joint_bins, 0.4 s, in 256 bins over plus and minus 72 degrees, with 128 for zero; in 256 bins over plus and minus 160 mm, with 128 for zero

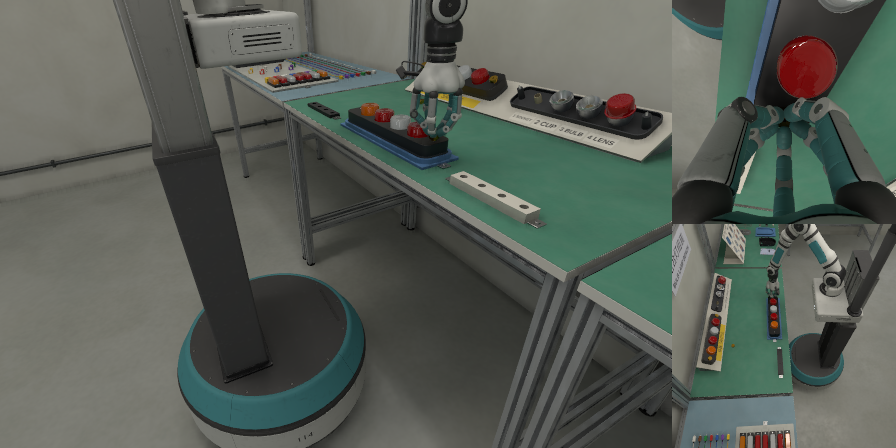R joints 26 38 122 0 20 4, 439 -188 876, 0 0 -100, 86 -50 0, 11, tips 0 -13 144, 14 -5 144, 10 11 145, -8 11 145, -14 -4 144. Torso joints 771. Base. Camera -92 -882 1167, 31 79 -53, 92 -39 -6

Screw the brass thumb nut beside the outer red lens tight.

128 128 128 127 128 210 0 128 130 127 126 129 127 126 127 127 129 127 127 130 129 127 128 128 128 128
